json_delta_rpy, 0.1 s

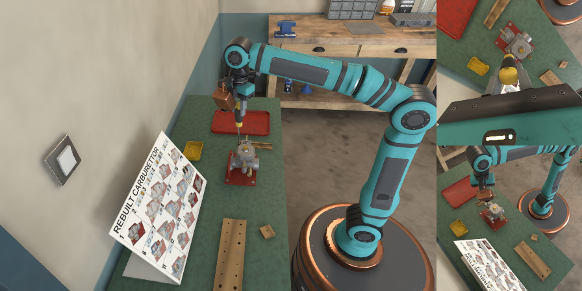R 634 51 290, 0 0 -100, -94 34 1, 31. Camera 338 846 871, 33 -67 -66, -91 -41 -4

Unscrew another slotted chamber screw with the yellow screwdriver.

{"arm": {"position": {"x": -0.4, "y": -0.4, "z": 0.4}, "rotation": {"roll": 0.3, "pitch": -0.3, "yaw": -11.7}, "grip": 0.20}}
